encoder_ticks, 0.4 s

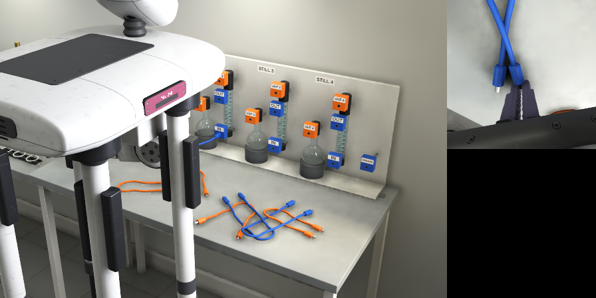R joints -105 83 101 90 -86 -83 139, 501 457 13, -6 -7 -100, 83 -56 -1, 5. Torso joints 678. Base. Camera -819 -816 999, 77 46 -44, 51 -86 1
853,2994,3199,3067,1065,1100,3625,5,678,0,0,2048

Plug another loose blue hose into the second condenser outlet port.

846,3018,3170,3078,1043,1069,3638,0,678,0,0,2048
